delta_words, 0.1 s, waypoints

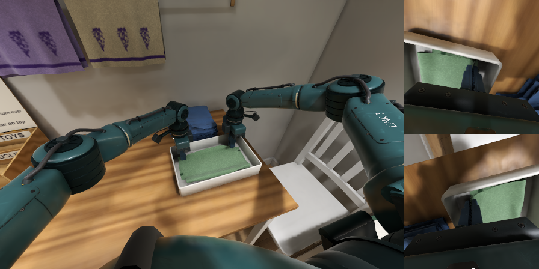R 129 487 480, 2 100 -8, 31 -8 -95, 3. L -79 490 412, 2 100 -6, -31 7 95, 2. Base. Head -18 42. Camera 1297, 0 67 74, 100 0 0

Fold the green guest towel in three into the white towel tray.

R right 1 down 1 near 1 tipaway 0 open 2 L right 1 up 1 near 1 tipaway 0 close 2 B500501500 E501500
